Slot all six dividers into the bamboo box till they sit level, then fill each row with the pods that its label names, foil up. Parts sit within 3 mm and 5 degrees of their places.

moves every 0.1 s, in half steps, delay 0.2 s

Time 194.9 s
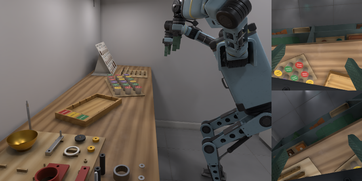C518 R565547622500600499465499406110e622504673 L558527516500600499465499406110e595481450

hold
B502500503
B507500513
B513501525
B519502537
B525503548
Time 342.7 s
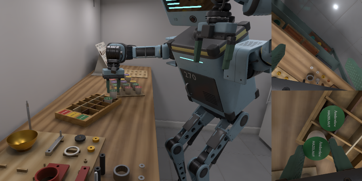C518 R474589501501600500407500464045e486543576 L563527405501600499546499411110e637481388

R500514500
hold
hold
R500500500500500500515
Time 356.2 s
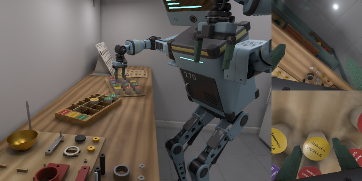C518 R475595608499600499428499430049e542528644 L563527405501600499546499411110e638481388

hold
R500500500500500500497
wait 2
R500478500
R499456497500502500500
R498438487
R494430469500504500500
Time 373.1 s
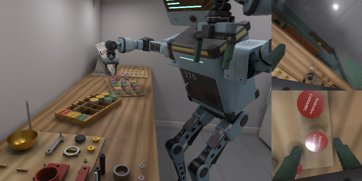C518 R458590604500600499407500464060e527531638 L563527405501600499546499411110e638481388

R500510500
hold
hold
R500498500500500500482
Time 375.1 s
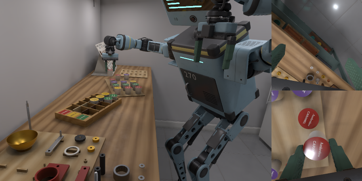C518 R457578594500600499407500464044e521532634 L563527405501600499546499411110e638481388

R486500397
R487502398
R486500397499500502500
R486500397
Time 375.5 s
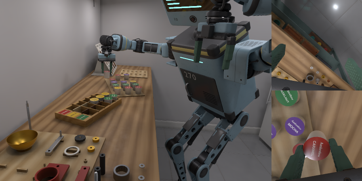C518 R454577569500600500407500464044e505535620 L563527405501600499546499411110e637481388

R487502398
R487502398
R487500398
R487500398
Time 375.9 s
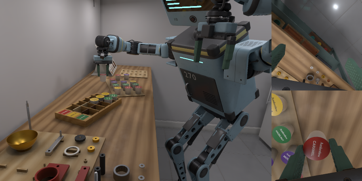C518 R451577546500600500407500464044e495537604 L563527405501600499546499411110e637481388

R487502398
R487502398
R489502398
R489502407
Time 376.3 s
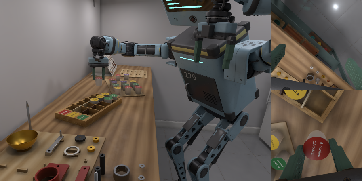C518 R448577524500600500407500464044e487538585 L563527405501600499546499411110e637481388

R490500417
R492500434
R495500451
R496500475
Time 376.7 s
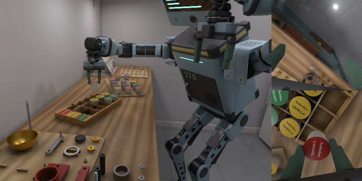C518 R446577504500600500407500464044e485537567 L563527404501600499546499411110e637481388

hold
R500500500
hold
R500506500
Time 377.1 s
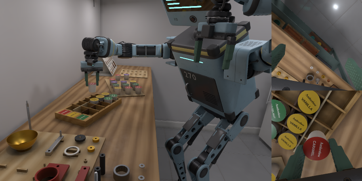C518 R445577499500600500407499464044e485537564 L563527405501600499546499411110e637481388

R500528500
R500552500
R499560502
R499556502
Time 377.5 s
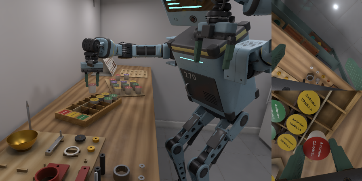C518 R445580499499600500407499464044e485538564 L563527405501600499546499411110e638481388

R500542500
R500528500
R500514500
R500506500
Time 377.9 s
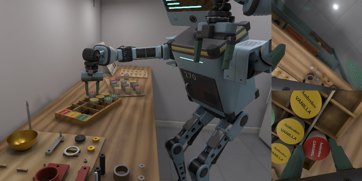C518 R445591499500600500407500464044e486544564 L563527405501600499546499411110e638481388

hold
hold
R500500500500500500515
hold
hold
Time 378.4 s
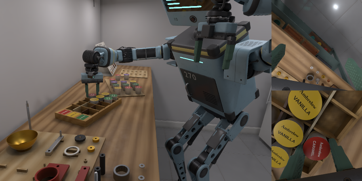C518 R445593499500600500407499464044e486544564 L563527405501600499546499411110e638481388

hold
R500490500
R500470500e497478501
R500450509
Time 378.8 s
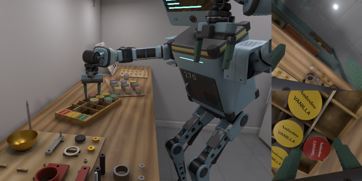C518 R445593499500600500407499464059e486544565 L563527405501600499546499411110e637481388

R504438525
R509444550
R514460578
R519480599
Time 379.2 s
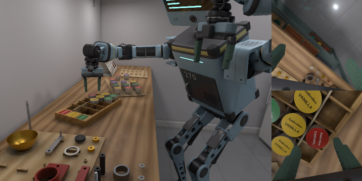C518 R445582503499600499407499464059e485538570 L563527404501600500546499411110e638481388

R521494605
R522500605
R521500605
R521500605
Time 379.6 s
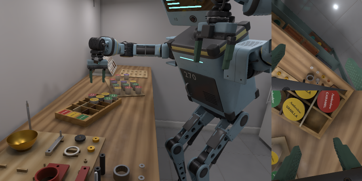C518 R449578522499600499407499464059e488538587 L563527405501600500546499411110e638481388

R521500607
R521500607
R522500605
R521500605
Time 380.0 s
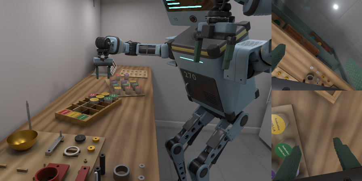C518 R454578545499600499407499464059e496538607 L563527405501600500546499411110e638481388

R521498605
R522500605
R522500605
R522500605501500498500
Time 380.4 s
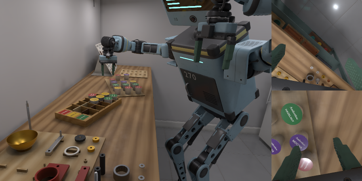C518 R459578571499600499407499464059e513535628 L563527405501600500546499411110e638481388

R521498605
R521500605
R521500605
R521500600e559490530
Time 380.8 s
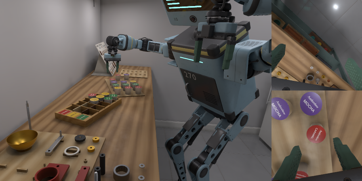C518 R464578594500600499407500464059e528530639 L563527405501600500546499411110e638481388

R520500593
R517500578
R515500560
R508498539
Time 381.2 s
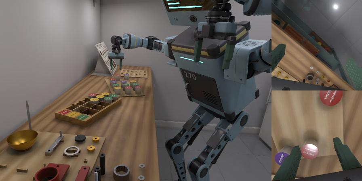C518 R468579615500600499407499464059e540528644 L563527405501600500546499411110e638481388

R502500517
hold
hold
hold
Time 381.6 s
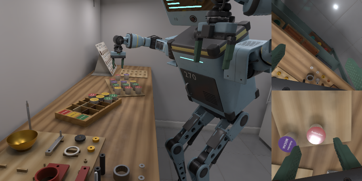C518 R469579622500600499407499464059e543527645 L563527405501600500546499411110e638481388

R500526500
R502552501
R501560503
R501556503
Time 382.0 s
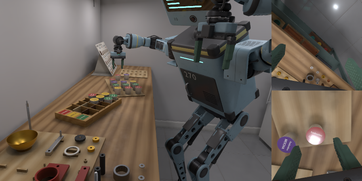C518 R469582622500600499407499464059e543527645 L563527405501600499546499411110e638481388

R502546501
R502532501
R500516500
hold
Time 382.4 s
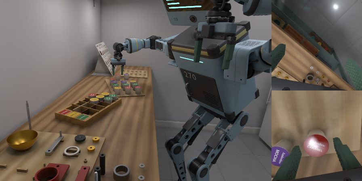C518 R470593622500600499407500464059e542527645 L563527405501600499546499411110e638481388

hold
R500500500500500500483
hold
hold
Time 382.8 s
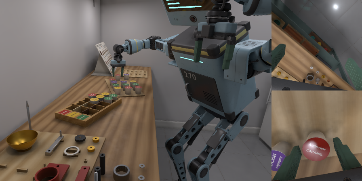C518 R470595622500600499407499464059e542527645 L563527405501600499546499411110e638481388

R500500500500500500496
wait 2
R500480500
R501456498
R498438487
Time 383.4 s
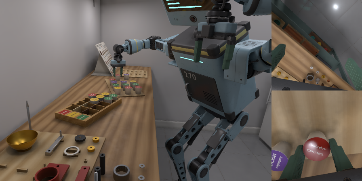C518 R470593622500600499407499464044e542527645 L563527405501600499546499411110e638481388

R495430472e490506497
R489442441e469514490
R483462414
R479482400
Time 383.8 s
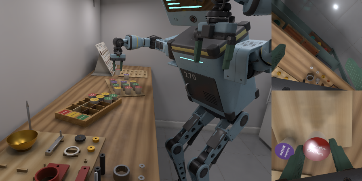C518 R469581618499600499407499464044e542527644 L563527405501600499546499411110e637481388

R479496395
R480502394
R480502391
R480502391
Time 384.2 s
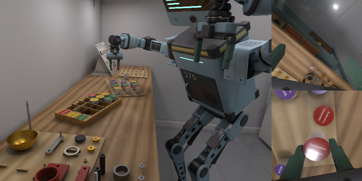C518 R464577593500600500407500464044e526531637 L563527405501600499546499411110e637481388

R481502392
R480500394e433510443
R480500394499500502500e433508434
R480500394
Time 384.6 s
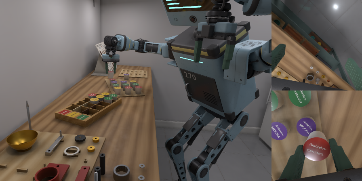C518 R460578569501600500407500464044e510535626 L563527405501600499546499411110e637481388

R480504394
R480502394
R481500392
R481500392
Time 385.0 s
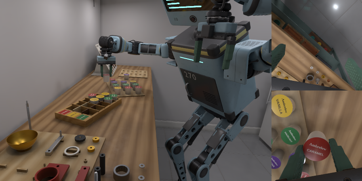C518 R456578549500600500407500464044e500537613 L563527405501600499546499411110e637481388

R482502395
R482502404
R483500414
R488500430e484492437
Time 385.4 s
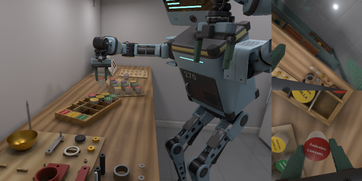C518 R452578523500600500407500464044e488539589 L563527404501600499546499411110e637481388

R492500448
R495500472
hold
R500500500
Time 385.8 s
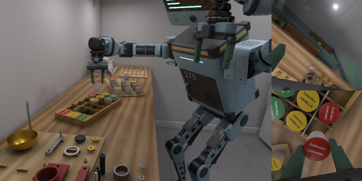C518 R450578511500600500407500464044e486538578 L563527404501600499546499411110e638481388

hold
R500504500
R502528501
R502554501
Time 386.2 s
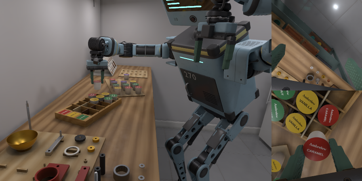C518 R450578511500600500407499464044e486538578 L563527405501600499546499411110e638481388

R502562501
R502558501
R503544499
R501528498
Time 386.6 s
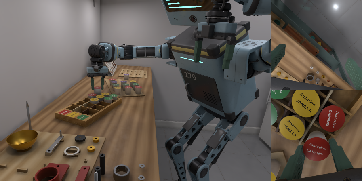C518 R450589511500600500407500464044e486542578 L563527405501600499546499411110e638481388

R500514500
hold
hold
R500500500
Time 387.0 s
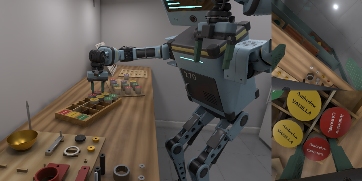C518 R450594511500600500407500464044e487545579 L563527405501600499546499411110e638481388

hold
hold
hold
R500500500500500500515
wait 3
R500492500
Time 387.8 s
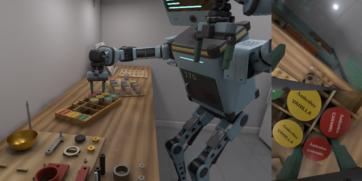C518 R450594511500600500407500464059e487545579 L563527405501600499546499411110e638481388

R500476500
R501456507
R503440524500498500500
R504440548
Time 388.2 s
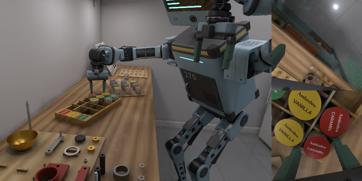C518 R450590511500600500407500464059e487543579 L563527405501600499546499411110e638481388

R505458578500496500500
R509478601
R511490609501496498500
R510498608501494498500
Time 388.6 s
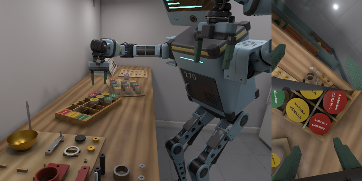C518 R451579524499600500408499462059e490539593 L563527404501600500546499411110e638481388

R510500608
R511500609500496500500
R510498610501496498500
R511500609501496498500
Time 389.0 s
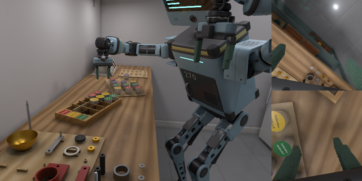C518 R454579548499600500409499459059e499538612 L563527404501600500546499411110e638481388

R510500608500496500500
R510498608500496500500
R511498609501494498500
R511500606
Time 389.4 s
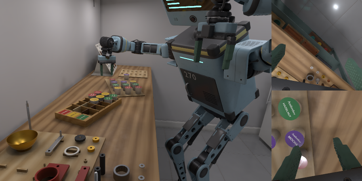C518 R456579572499600499410499456059e512535627 L563527405501600500546499411110e638481388

R508500598502496501500
R509500584
R507500567501498498500
R504500548
